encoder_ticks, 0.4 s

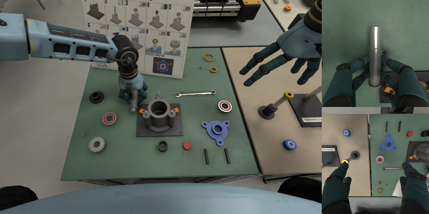R joints 99 75 -76 123 104 -107 -40, 373 -290 242, 0 0 -100, 0 100 0, 112, tips 19 -66 131, 19 66 131, -19 66 131, -19 -66 131. L joints 103 22 -125 93 -76 61 -29, 466 91 18, -4 0 -100, -4 -100 0, 18, tips 18 16 130, 19 -18 131, -19 -18 131, -19 16 131. Torso joints 658. Base. Camera 120 -3 541, 49 -1 -87, -3 -100 0
3170,2902,1182,3451,3234,828,1597,112,19,-66,131,19,66,131,-19,66,131,-19,-66,131,3216,2301,624,3107,1181,2738,1713,18,18,16,130,19,-18,131,-19,-18,131,-19,16,131,658,0,0,2048

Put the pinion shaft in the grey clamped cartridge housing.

3170,2903,1182,3453,3234,829,1597,112,19,-66,131,19,66,131,-19,66,131,-19,-66,131,3233,2309,631,3119,1189,2751,1714,3,18,-8,117,19,19,108,-19,19,108,-19,-18,110,658,0,0,2048
